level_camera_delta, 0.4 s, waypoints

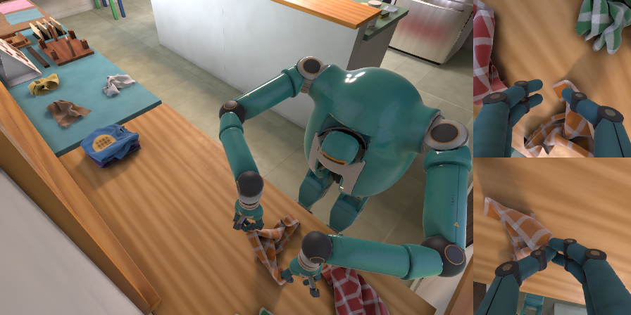R 36 846 452, 1 100 0, -89 1 45, 0, tips 0 -3 142, 12 4 144, -12 5 144. L 182 877 296, -3 100 2, -100 -2 -9, 26, tips 0 22 145, 12 -21 147, -12 -21 147. Base. Camera 1761, 0 74 67, 100 0 0

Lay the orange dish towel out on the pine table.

R492504494499496500500t500519488i500483490m500484491 L500508506498533499501t500501500i500499500m500499500 B500500500
